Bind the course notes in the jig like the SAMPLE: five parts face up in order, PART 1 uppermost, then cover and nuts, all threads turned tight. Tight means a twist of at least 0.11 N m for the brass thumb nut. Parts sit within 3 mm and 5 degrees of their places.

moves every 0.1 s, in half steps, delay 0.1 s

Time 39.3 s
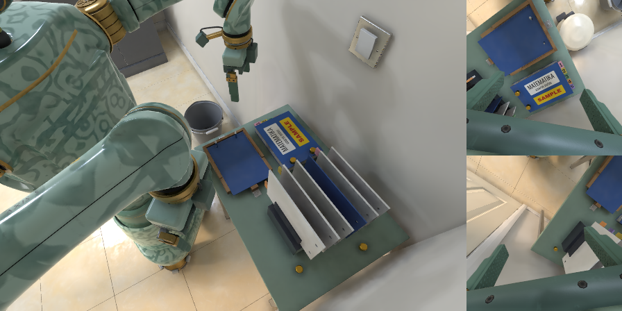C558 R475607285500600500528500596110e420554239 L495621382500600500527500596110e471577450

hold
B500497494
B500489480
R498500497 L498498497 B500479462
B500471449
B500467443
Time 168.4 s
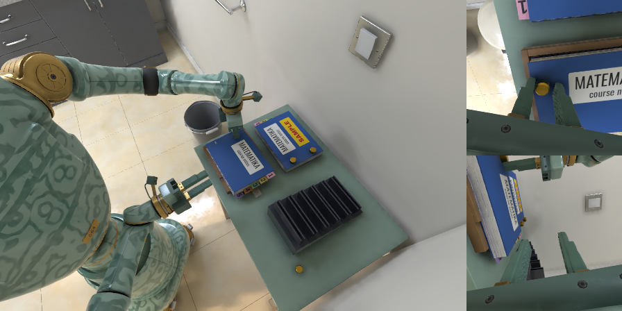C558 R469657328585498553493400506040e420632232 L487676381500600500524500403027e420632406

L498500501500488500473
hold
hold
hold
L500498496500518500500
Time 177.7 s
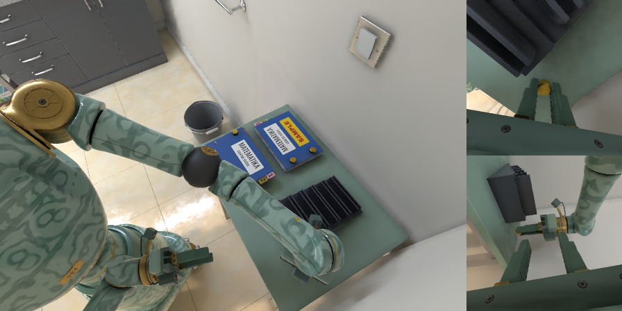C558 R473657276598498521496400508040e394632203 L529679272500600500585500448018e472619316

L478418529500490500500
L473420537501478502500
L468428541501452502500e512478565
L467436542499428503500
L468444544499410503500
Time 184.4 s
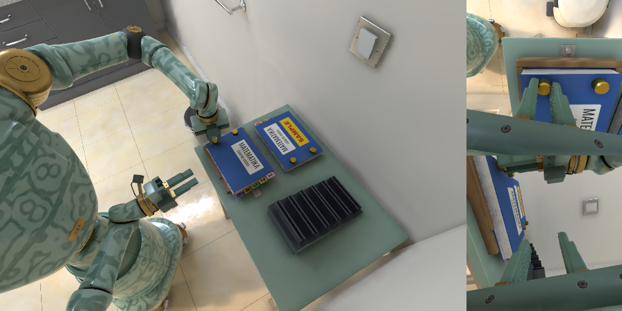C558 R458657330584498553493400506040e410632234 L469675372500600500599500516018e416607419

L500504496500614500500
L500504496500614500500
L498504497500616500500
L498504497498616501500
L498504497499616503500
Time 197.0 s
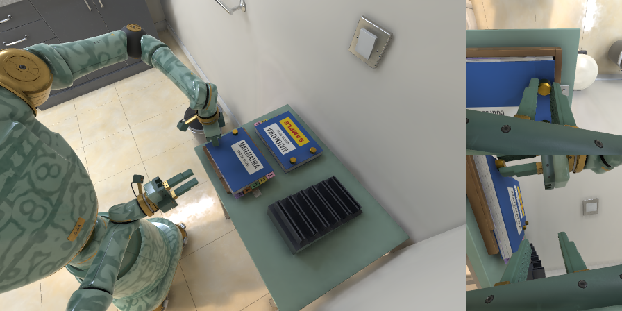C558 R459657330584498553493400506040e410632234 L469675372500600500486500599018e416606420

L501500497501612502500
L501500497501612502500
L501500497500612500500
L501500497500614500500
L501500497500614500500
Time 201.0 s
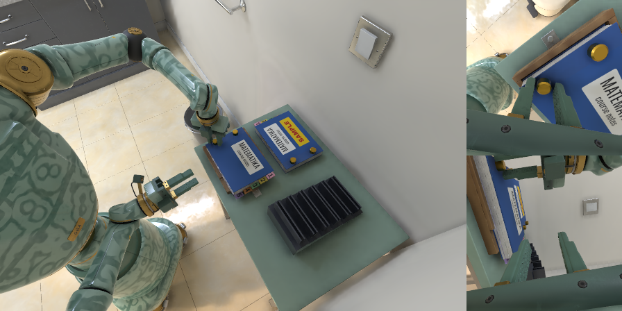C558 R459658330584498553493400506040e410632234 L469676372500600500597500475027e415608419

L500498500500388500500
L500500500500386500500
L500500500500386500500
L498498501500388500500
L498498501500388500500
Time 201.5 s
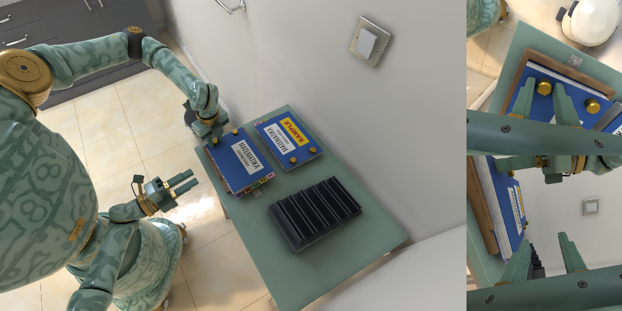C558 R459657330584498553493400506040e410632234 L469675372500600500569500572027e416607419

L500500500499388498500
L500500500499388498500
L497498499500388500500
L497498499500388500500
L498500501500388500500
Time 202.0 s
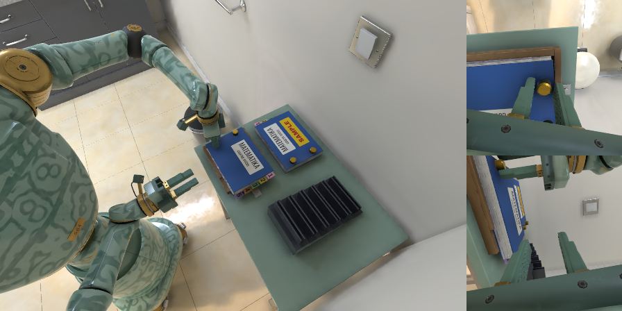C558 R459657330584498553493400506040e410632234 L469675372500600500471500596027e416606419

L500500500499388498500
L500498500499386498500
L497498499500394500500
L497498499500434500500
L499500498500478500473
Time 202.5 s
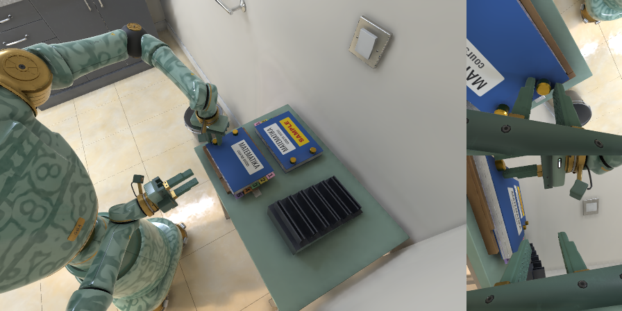C558 R459657330584498553493400506040e410632234 L469675372500600500404500528027e416605420

hold
hold
hold
L498498501500508500500
L498498501500546500500
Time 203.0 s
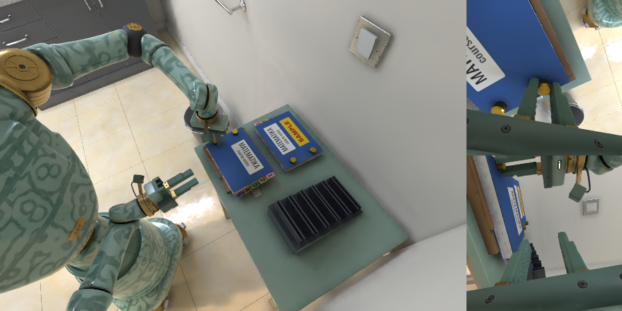C558 R459658330584498553493400506040e410632234 L469675372500600500403500525018e416605419

L498498501500588500500
L500498500500608500500
L500498500500612500500
L500498500500614500500
L500498500500612500500
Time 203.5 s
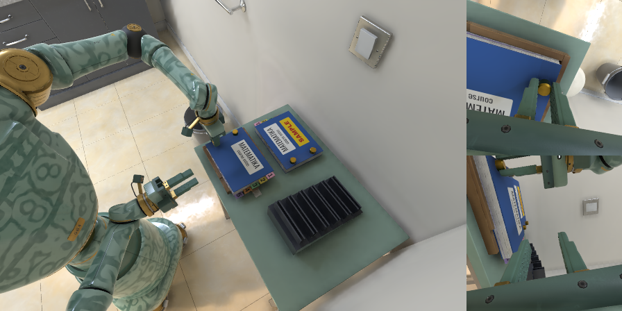C558 R459657330584498553493400506040e410632234 L469676372500600500456500590018e416606420

L500498500501612502500
L500498500501612502500
L502498499500614500500
L501498497500612500500
L501498497500612500500
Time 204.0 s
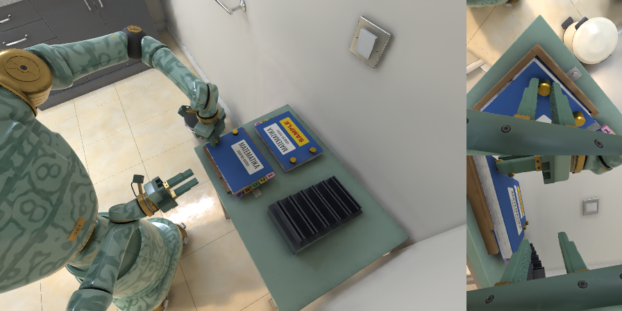C558 R459657330584498553493400506040e410632234 L469676372500600500557500582018e416607419

L499498498500612500500
L499498498500612500500
L499498498500614500500
L498498497500614500500
L498498497500612500500
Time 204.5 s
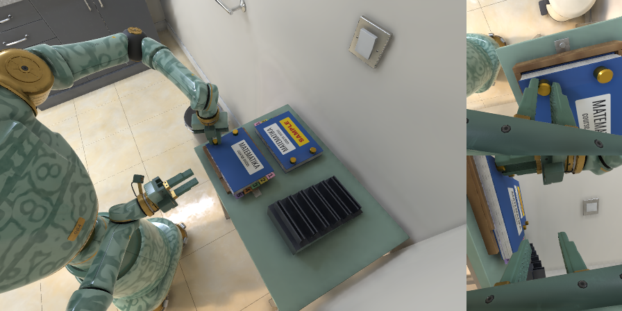C558 R459658330584498553493400506040e410632234 L469676372500600500600500491018e415608419

L498498497500612500500
L498498497500612500500
L498498497500614500500
L496498498501614502500
L496498498501612502500
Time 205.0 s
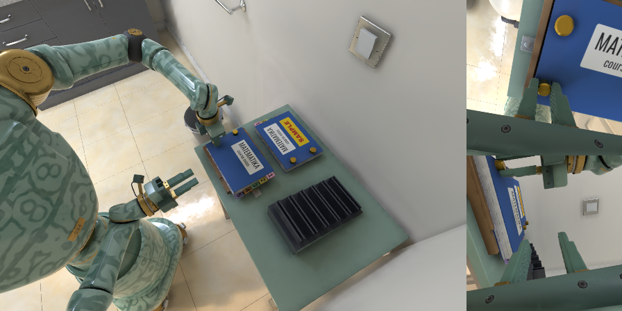C558 R459658330584498553493400506040e410632234 L469676372500600500541500409018e415609419

L496498498500612500500
L496498498500612500500
L496498498501612502500
L497498499501614502500
L496498500500606500500
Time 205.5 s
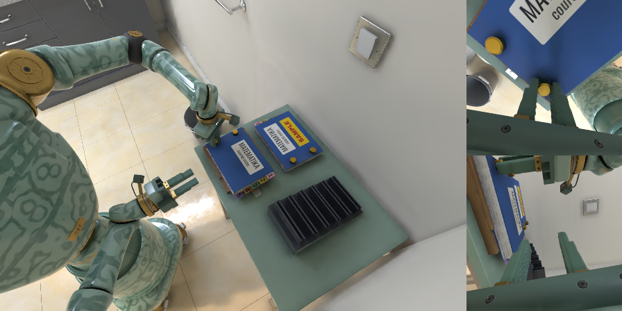C558 R459658330584498553493400506040e410632234 L469676372500600500441500419018e415610419

L496498500500566500500
hold
hold
hold
L497498499501500502510
L497498499501500502509
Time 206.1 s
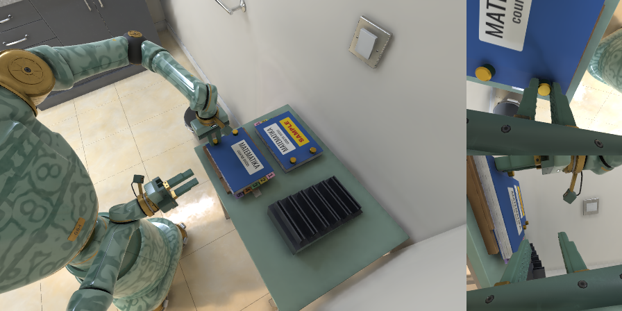C558 R459658330584498553494400506040e410632234 L469676372501600500414501449018e414610419

hold
L498500501
L498500501500474500500
L498500501499428498500
L499498498499396498500
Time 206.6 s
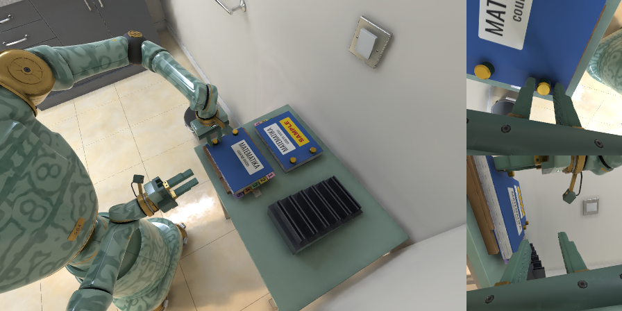C558 R459658330584498553493400506040e410632234 L469676372500600500418500442027e414610419

L499498498500388500500
L500500500500386500500
L500500500500386500500
L500498500500386500500
L500498500500386500500
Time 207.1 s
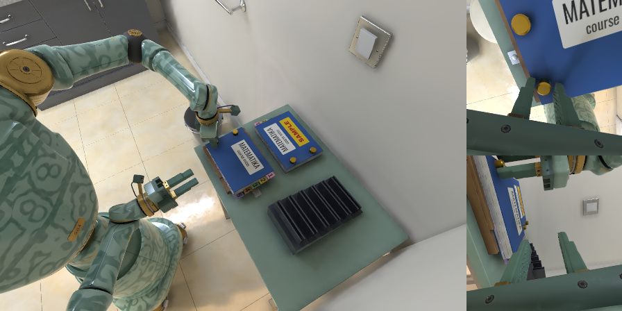C558 R459658330584498553493400506040e410632234 L469676372500600500506500400027e415609419

L500500500500386500500
L500500500499386498500
L500498500502386499500
L500498500500386500500
L500500500500386500500
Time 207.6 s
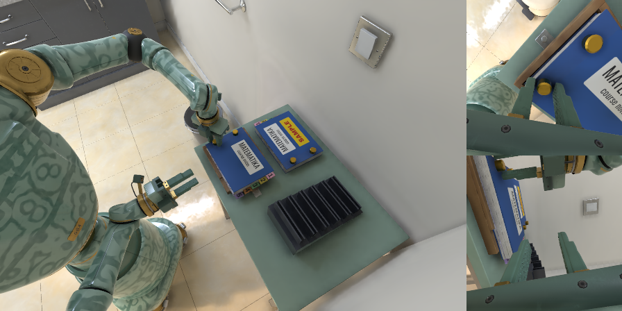C558 R459657330584498553493400506040e410632234 L469676372500600500591500458027e415608419

L500498500500386500500
L500498500500386500500
L498500501499386498500
L498500501499386498500
L498498501500386500500
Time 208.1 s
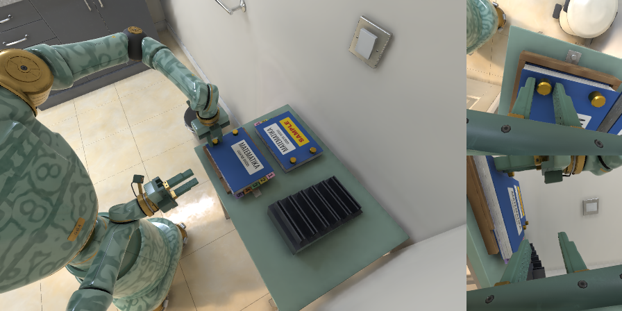C558 R459658330584498553493400506040e410632234 L469676372500600500580500560027e416607419

L499498498500386500500
L500500500500386500500
L500498500499386498500
L498498501499386498500
L497500499500412500500
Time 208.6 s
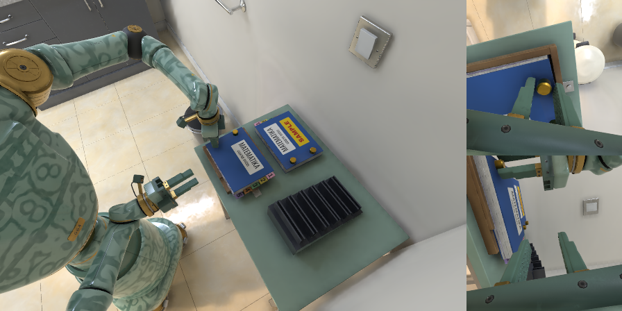C558 R459658330584498553493400506040e410632234 L469676372500600500486500599027e416606419

L497500499498458501500
L500498500498490501473
hold
hold
hold
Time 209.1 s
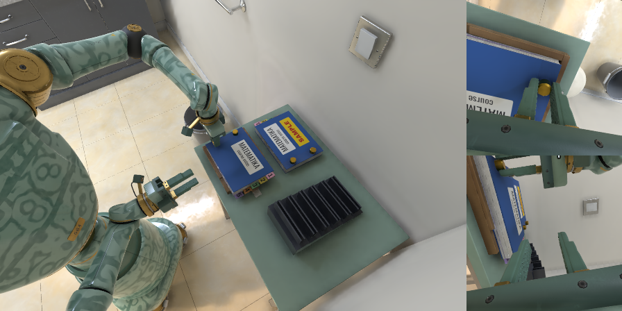C558 R459657330584498553493400506040e410632234 L469676372500600499448500586018e416606419

L500498500502526499500
L500498500502570499500
L500498500500600500500
L500498500500610500500
L499498498500614500500
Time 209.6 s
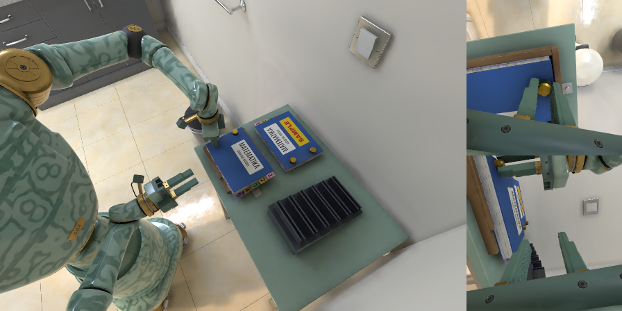C558 R459657330584498553493400506040e410632234 L469676372500600500501500600018e416606419

L501498497500614500500
L501498497500612500500
L499498498500612500500
L499498498500614500500
L499498498500612500500
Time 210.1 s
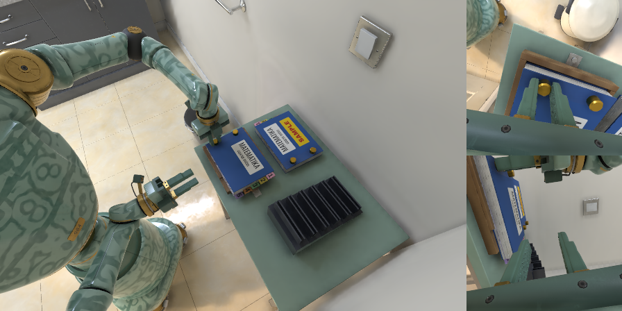C558 R459658330584498553493400506040e410632234 L469676372500600500588500548018e415607419

L499498498502612499500
L498498497502612499500
L498498497500614500500
L498498497500614500500
L498498497501612502500
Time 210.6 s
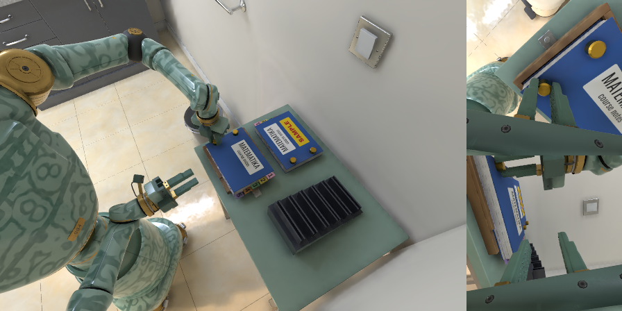C558 R459658330584498553493400506040e410632234 L469676372500600500585500447018e415608419

L498498497501612502500
L496498498500612500500
L496498498500614500500
L497498499501614502500
L499498498501614502500
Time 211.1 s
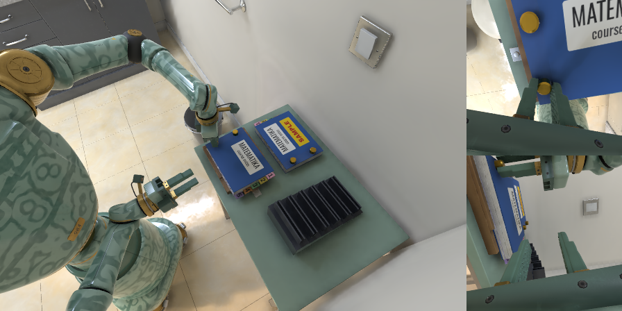C558 R459657330584498553493400506040e410632234 L469676372500600501496501400020e415609419

L499500498500614500500
L499500498500614500500
L499500498500588500500
L499500498500544500500
hold
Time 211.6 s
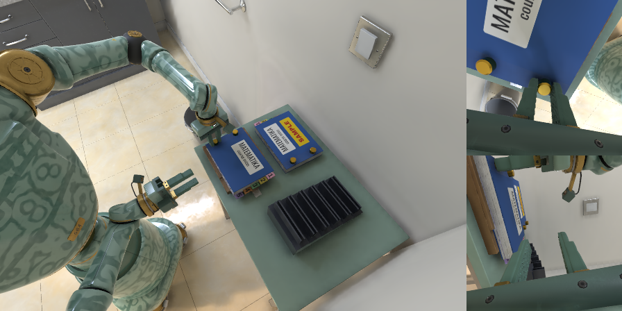C558 R459658330584498553493400506040e410632234 L469676372501600500418501442020e414610419

hold
L497498499498500501511
hold
hold
hold
L500498500
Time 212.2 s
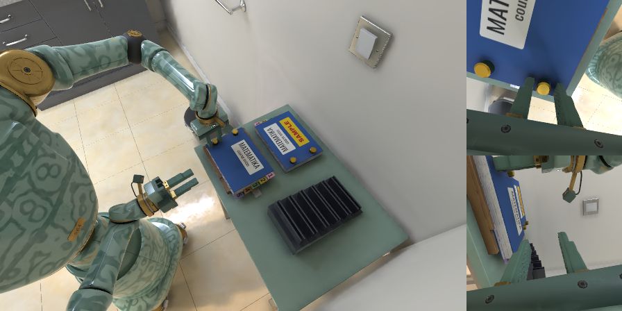C558 R459657330584498553493400506040e410632234 L469676372500600499417500444030e414610419

L500488500
L500476500502500499530
L498454501
L498432501
L499418498
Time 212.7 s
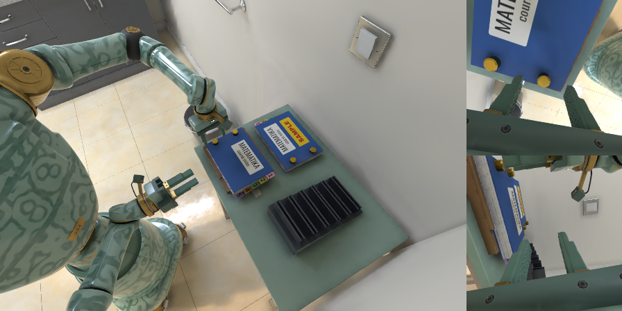C558 R459658330584498553493400506040e410632234 L469668372501600500417501444060e414608420

L499418498
L500434500
L500454500499500503500
L498476501
L498492501
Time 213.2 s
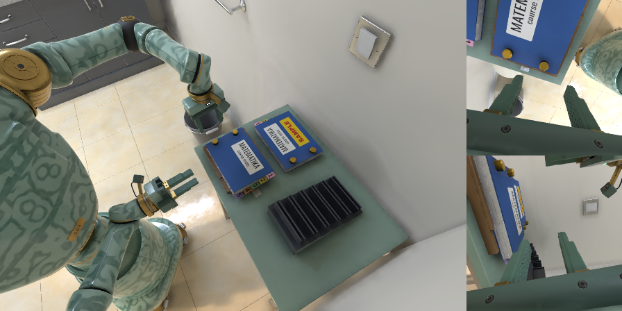C558 R459657330584498553493400506040e410632234 L469651372500600500417500444060e416601421

hold
L499498498
hold
hold
L500500500
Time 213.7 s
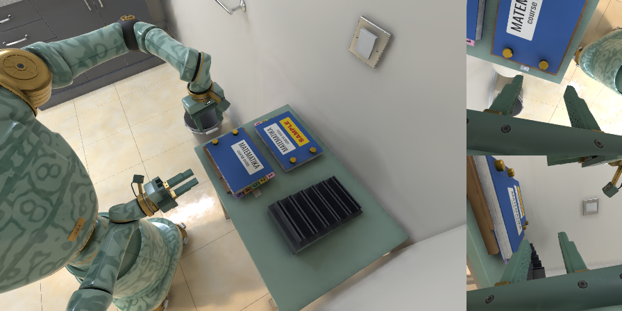C558 R459657330584498553493400506040e410632234 L469651372500600500417500444060e416600421

hold
hold
hold
